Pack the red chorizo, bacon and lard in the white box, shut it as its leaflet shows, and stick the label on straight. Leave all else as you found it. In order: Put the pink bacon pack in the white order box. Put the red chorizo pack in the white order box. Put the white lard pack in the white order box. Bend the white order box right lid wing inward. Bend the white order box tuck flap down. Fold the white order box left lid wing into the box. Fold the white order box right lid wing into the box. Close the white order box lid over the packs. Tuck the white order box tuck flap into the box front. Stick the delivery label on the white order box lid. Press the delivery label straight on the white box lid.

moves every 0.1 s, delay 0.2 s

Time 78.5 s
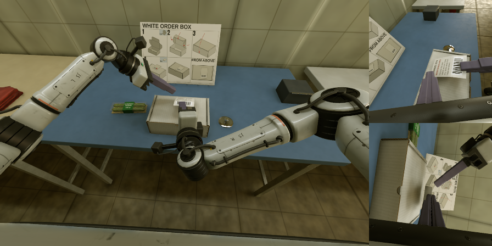C552 R498597347490525596503403526000e574554296 L490597366568571521529500404000e406568290 E503552

R499521496 L518513497
R500520495 L516512497500501500500
R500517495 L512508498
R500510497 L506504500
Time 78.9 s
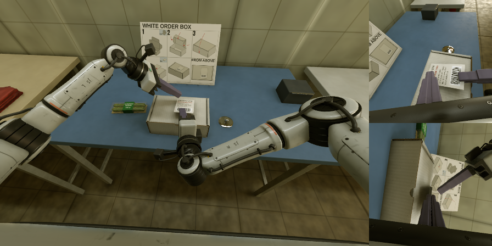C552 R498606345490525596503403526000e572559295 L497602365568571520529500404000e409570291 E503552

R500503499
hold
hold
L504506499
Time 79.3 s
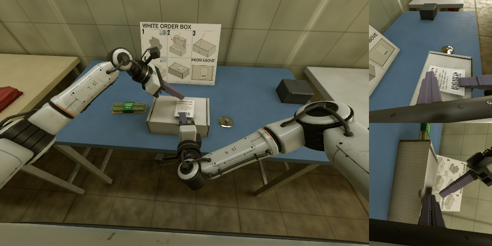C552 R498609345490525596503403526000e571561294 L498603365568571520528500404000e410571291 E503552

L507513499
L507516499
L504515500
L502514500
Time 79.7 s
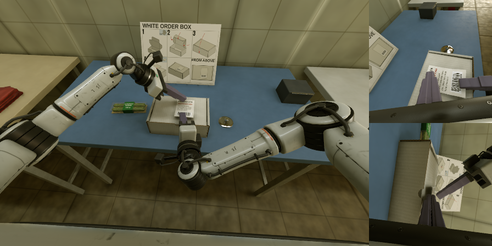C552 R498609345490525596503403526000e571561294 L501607364568571520528500404000e412572291 E503552

R500500500500500500512 L501512499
R500500500 L500513499
R500499500
R500498499
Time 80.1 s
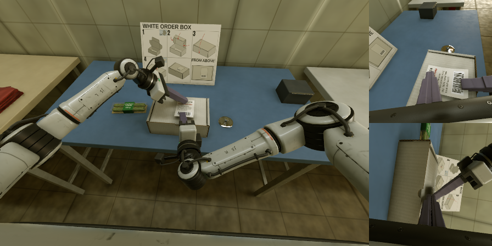C552 R498609345490525596502403526006e571561295 L502609365569569521528501404000e412574290 E503552

R500499498
R499499496
R500498494
R504496487
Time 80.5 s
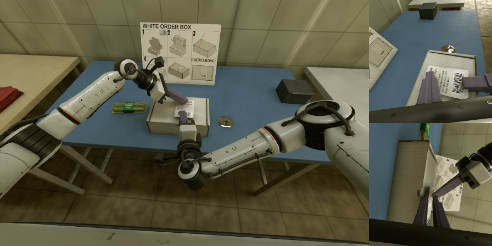C552 R498608344490525596502403526012e571560295 L502609365569569521528501404000e412574290 E503552

R512494481500500500512 L498511498
R527491482 L498505497
R542488487500501500524 L498498495
R551485491 L498496488
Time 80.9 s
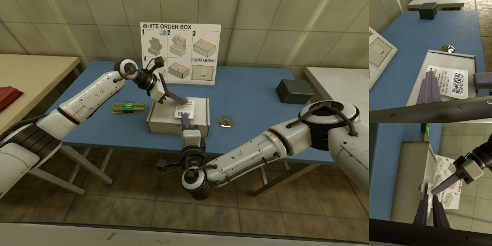C552 R506604336490526596502403526034e577559294 L501609364569570521528500404000e412574290 E503552

R554484492500500500510 L498496481
R552485493 L498502479
R548487494501501500504 L498507482
R537490496 L499510490
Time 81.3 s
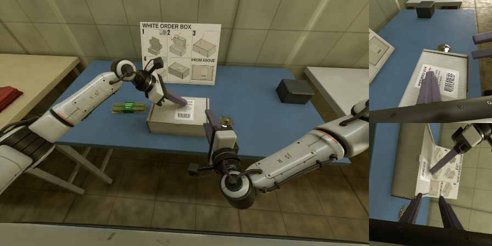C552 R526598332489526596503404526046e599549287 L500609357568571520529500404000e407575287 E503552

R524493497 L499511497
R512497499 L500512498
L500511498
L499505497
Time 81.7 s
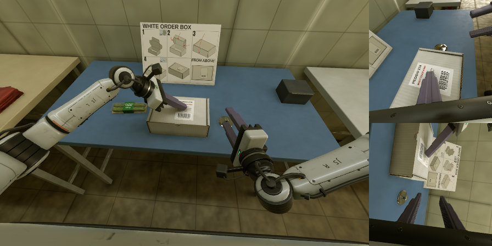C552 R538595331490525596503403525050e610544280 L500610356569569522529501404000e405576286 E503552

L499498495
L499496487
L499496480
L498502479
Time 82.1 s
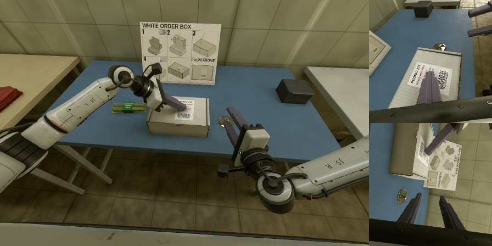C552 R538595331490525596503403526050e610544280 L500608353568570520529500404000e404575285 E503552

L498507483
L499510490
L500511497
L500512497
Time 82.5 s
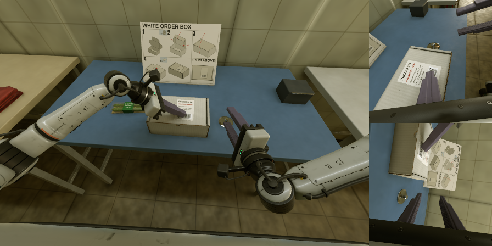C552 R538595331490525596503403525050e610544280 L499610346568570521529501404000e400577281 E503552

hold
hold
hold
hold
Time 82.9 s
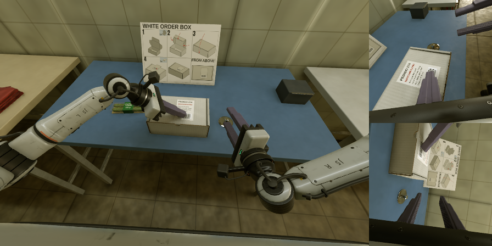C552 R538595331490525596503403525050e610545280 L500610346569569521529501404000e400577281 E503552

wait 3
R501501502
hold
R500501502
hold
hold
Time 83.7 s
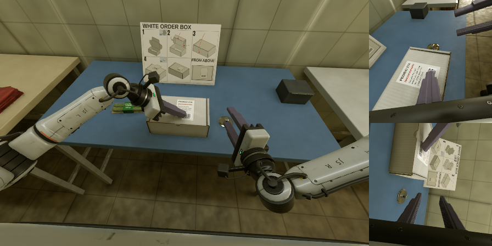C552 R538595331490525596503403525050e610544280 L500610346569569521528501404000e400577281 E503552

L498501499
L495489500498500502514
L483474503
L467466504500500501535
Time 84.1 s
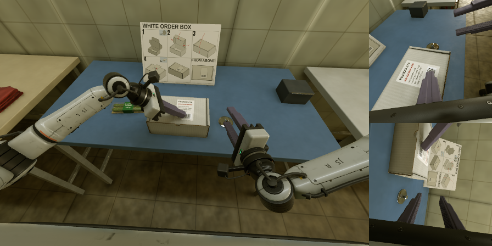C552 R538595331490525596503403526050e610544280 L498606345568570520528500404000e399576281 E503552

L453471504
R500500500 L447475505500500500520
L446478505
L451480504500500500508
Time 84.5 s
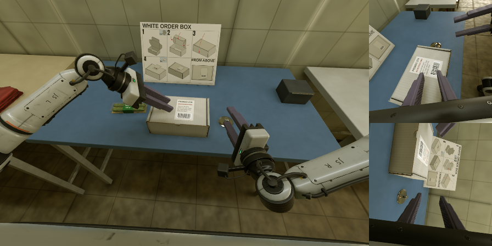C552 R538595331490525596503403525050e610544280 L480595347568571521529500404052e389568277 E503552

L463485503
L474490503
L487495502
hold
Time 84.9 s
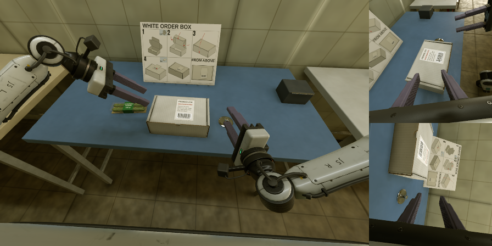C552 R538595331490525596503403525050e610544280 L463588349568571521529500404060e382563273 E503552

hold
hold
hold
hold
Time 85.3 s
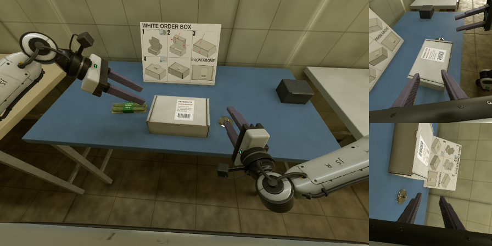C552 R538595331490525596503403525050e610544280 L462588349568571521529500404060e381563273 E503552

hold
hold
hold
hold
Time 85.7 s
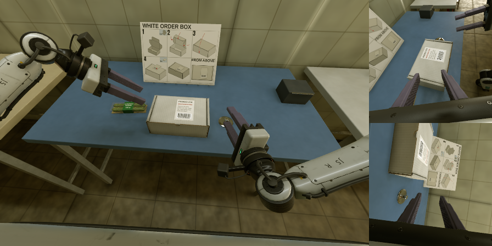C552 R538595331490525596503403525050e610544280 L462588349568571521529500404060e381563273 E503552

done
